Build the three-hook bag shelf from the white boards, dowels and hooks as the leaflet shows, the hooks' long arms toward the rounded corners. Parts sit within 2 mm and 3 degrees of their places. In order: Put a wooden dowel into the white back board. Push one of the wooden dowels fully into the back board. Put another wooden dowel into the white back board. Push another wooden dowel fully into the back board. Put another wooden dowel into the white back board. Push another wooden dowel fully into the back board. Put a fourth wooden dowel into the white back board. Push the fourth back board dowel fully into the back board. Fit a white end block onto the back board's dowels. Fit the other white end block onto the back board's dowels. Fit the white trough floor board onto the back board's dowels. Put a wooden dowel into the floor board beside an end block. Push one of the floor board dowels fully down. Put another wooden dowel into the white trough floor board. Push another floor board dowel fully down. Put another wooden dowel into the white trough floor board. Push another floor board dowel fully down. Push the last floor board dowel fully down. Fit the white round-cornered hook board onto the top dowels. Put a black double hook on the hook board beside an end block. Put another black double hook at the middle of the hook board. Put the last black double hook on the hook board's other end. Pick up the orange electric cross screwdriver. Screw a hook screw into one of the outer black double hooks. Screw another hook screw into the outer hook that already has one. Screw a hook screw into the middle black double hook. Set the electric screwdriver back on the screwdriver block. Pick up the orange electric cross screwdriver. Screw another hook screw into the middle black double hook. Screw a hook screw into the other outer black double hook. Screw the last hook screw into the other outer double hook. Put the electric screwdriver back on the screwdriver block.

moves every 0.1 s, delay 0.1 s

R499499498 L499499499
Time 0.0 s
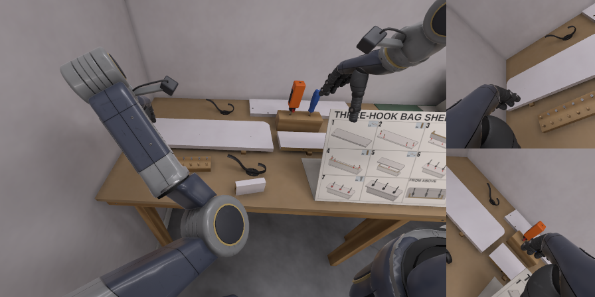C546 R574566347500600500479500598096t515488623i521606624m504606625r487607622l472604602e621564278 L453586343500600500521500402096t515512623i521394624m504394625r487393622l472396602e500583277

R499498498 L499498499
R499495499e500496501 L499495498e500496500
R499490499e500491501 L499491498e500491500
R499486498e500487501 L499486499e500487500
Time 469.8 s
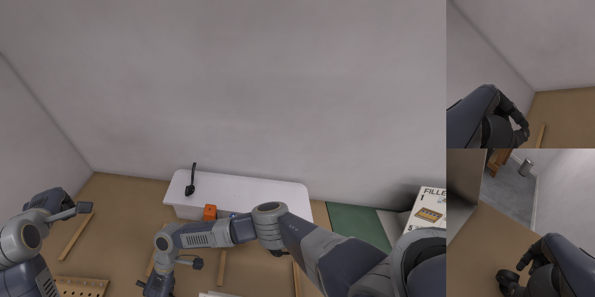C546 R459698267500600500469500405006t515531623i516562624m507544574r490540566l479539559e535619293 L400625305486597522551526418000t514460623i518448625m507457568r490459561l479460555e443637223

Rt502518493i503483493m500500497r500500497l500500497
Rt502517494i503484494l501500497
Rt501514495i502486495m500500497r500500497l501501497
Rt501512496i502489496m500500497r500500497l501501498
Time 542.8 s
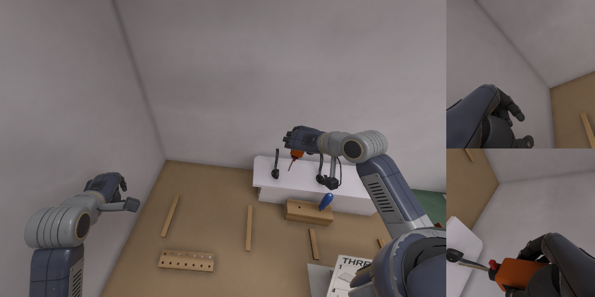C546 R568618361526574561408500539036t516520624i521571625m505571625r488570622l473566609e608612259 L430625317494597525520526405013t515473624i515433626m506457574r490459566l478461560e433636223

R499498498
R496499499499500500500
R492501502499499499500
R489502504499498499500
R484503506498498500500
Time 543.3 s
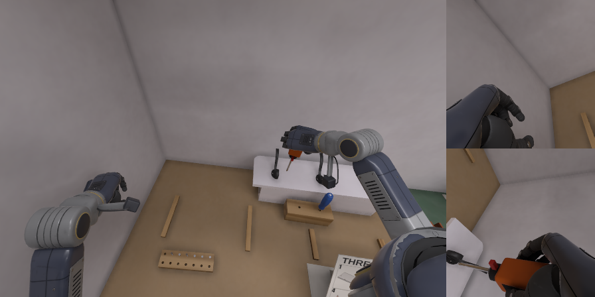C546 R566619362526575561408501538036t516520624i521571625m505571625r488570622l473566609e608611260 L430625317494597525520526406013t515473624i515433626m506457574r490459566l478461560e433636223

R480505508498498500500e493502519
R475507509498497499500e490503521
R471508509497497499500e490500524
R466509509496496499500e488499526
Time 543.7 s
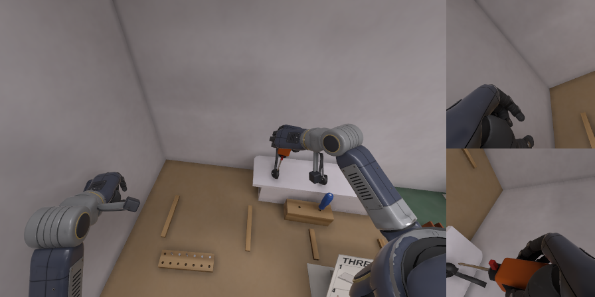C546 R557622366524577559406503534036t516520624i521571625m505571625r488570622l473566609e606612268 L430625317494597525520526405013t515473624i515433626m506457574r490459566l478461560e432636223

R461511509496496499500e485500528
R457512508496496499500e482500529
R453514506496495499500e478501529
R449515503495495498500e474501529
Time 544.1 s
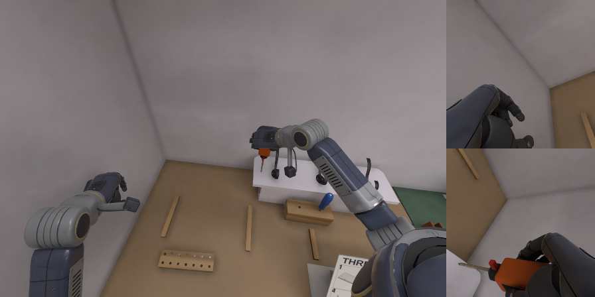C546 R539628370522581555404507528036t516520624i521571625m505571625r488570622l473566609e599611280 L430625317494597525520526405013t515473624i515433626m506457574r490459566l478461560e433636223

R445517500495495498500e471501528
R442518496495494498500e468501526
R440519492495494498500e465502523
R439520487495494498500e463502521
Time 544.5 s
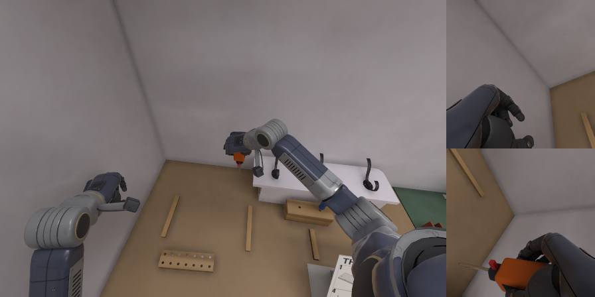C546 R515637370521585549403512519036t516520624i521571625m505571625r488570622l473566609e587612292 L430625317494597525520526405013t515473624i515433626m506457574r490459566l478461560e433636223

R438521483495494498500e461502518
R439521478495494498500e460502514
R440522473494494498500e459502510
R443522469495494498500e459503506
